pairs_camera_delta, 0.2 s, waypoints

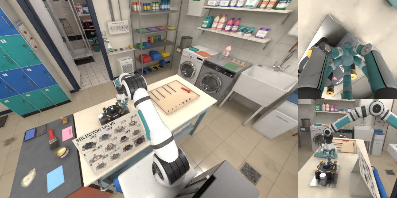R -244 47 1011, 1 71 70, 35 66 -67, 21, tips 0 -19 145, 18 -6 145, 11 14 145, -11 14 145, -17 -6 145. Base. Head -33 44. Camera 856, 0 -71 -70

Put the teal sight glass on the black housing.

position x=+1 y=+5 z=+5 rotation rx=+0.1 ry=-0.1 rz=+0.0 grip=-15 thumb thumb_x=+0 thumb_y=+17 thumb_z=-10 index index_x=-23 index_y=+9 index_z=-16 middle middle_x=-16 middle_y=-20 middle_z=-17 ring ring_x=+14 ring_y=-20 ring_z=-16 little little_x=+24 little_y=+7 little_z=-16 | base forward=+0 left=+0 turn_left=+0.0
